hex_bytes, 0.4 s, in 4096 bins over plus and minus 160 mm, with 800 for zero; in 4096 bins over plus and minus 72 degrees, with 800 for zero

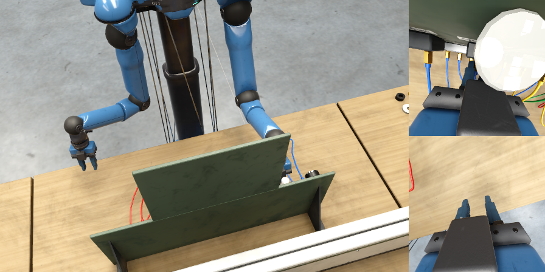R -563 1340 796, 2 97 -26, -100 0 -7, 37. L 208 1290 651, 9 93 -35, -97 0 -25, 15. Base. Camera 1473, -5 82 57, 100 6 0

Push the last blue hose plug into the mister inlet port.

80080080080080080099E7B17FC7E28027EE801FFF800800800
